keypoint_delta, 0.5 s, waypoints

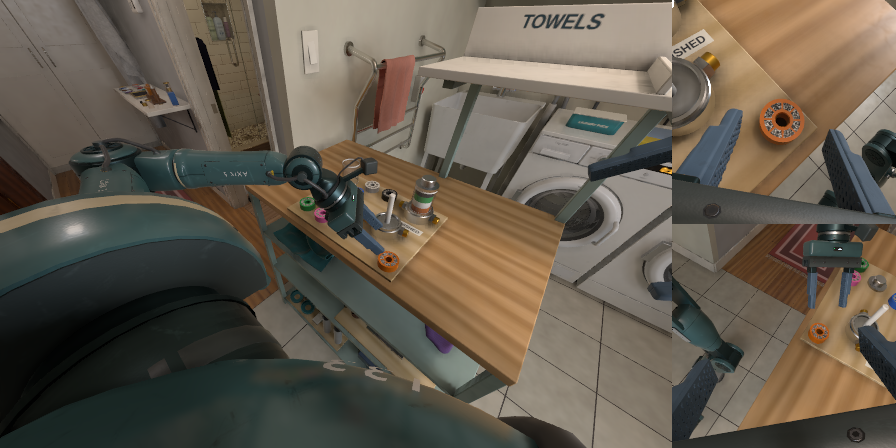R 267 133 148, -72 62 31, 11 -34 94, 110. L 87 342 335, 68 73 -7, -11 0 -99, 63. Base. Camera 438, 0 68 74, 100 0 0

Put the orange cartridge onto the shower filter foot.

L535566492
